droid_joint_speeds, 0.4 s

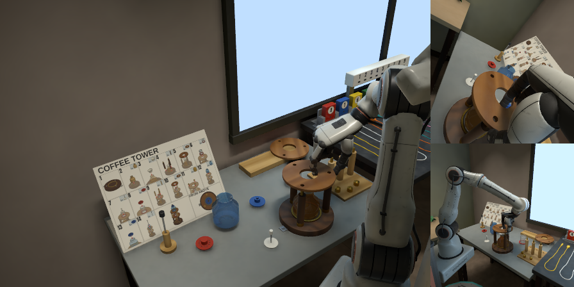R joints 66 11 109 8 102 -160, 346 -302 194, 9 9 -99, 65 75 13, 30, tips 22 32 176, 21 103 178, 9 64 89, -15 61 79, -31 59 72. Torso joints 396. Base. Camera -84 663 935, 59 -62 -52, -75 -66 -7

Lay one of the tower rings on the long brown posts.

[0.00, 0.01, 0.01, 0.01, -0.02, 0.00, 0.89, 0.000, 0.000, 0.000, 0.000, 0.000, 0.000, 0.000, 0.000, 0.000, 0.000, 0.000, 0.000, 0.000, 0.000, 0.000, 0.000, 0.000, 0.000, 0.000]
